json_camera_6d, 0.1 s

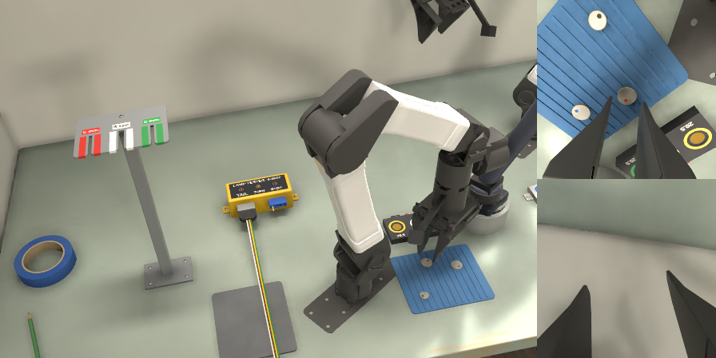R 364 -321 1408, -39 47 79, -70 41 -59, 75. L 288 132 1148, 5 77 64, -72 -42 56, 28. Camera 1764, -9 -74 -67
{"right": {"position": [0.364, -0.321, 1.408], "rotation": [0.596, 0.785, -0.168, -0.701, 0.406, -0.587], "gripper": 0.075}, "left": {"position": [0.288, 0.132, 1.148], "rotation": [-0.692, 0.486, -0.534, -0.720, -0.416, 0.555], "gripper": 0.028}}

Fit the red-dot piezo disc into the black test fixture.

{"right": {"position": [0.364, -0.321, 1.408], "rotation": [0.596, 0.785, -0.168, -0.701, 0.406, -0.586], "gripper": 0.075}, "left": {"position": [0.288, 0.133, 1.150], "rotation": [-0.705, 0.480, -0.522, -0.707, -0.423, 0.566], "gripper": 0.028}}
